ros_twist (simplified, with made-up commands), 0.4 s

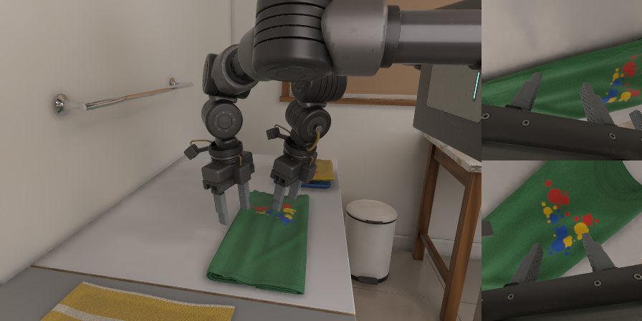R 438 -57 63, 17 -24 -96, -56 -82 10, 60. L 548 21 64, -11 -10 -99, -55 -82 14, 60. Camera 471 714 384, 9 -95 -29, -100 -9 1

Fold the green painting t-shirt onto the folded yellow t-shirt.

right_twist: {linear: {x: -0.050, y: 0.080, z: -0.027}, angular: {x: 0.11, y: -0.06, z: 0.59}}
right_gripper: {position: 0.060}
left_twist: {linear: {x: -0.021, y: -0.073, z: -0.026}, angular: {x: 0.19, y: -0.01, z: 0.56}}
left_gripper: {position: 0.060}
